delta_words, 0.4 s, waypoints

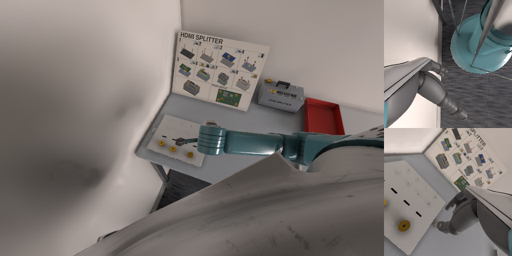R 58 533 290, 0 100 1, 24 -1 97, 21, tips 15 22 124, 16 72 125, 7 43 74. L -208 836 -229, 31 70 -64, 28 -71 -65, 96, tips 15 12 123, 21 -106 124, 4 -106 125. Base. Head -26 57. Camera 1480, 0 84 54, 100 0 0

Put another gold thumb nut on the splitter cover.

R left 58 down 19 near 32 ccw 4 close 1t500500500i500500500m500500499 L right 0 B500500500 E501500
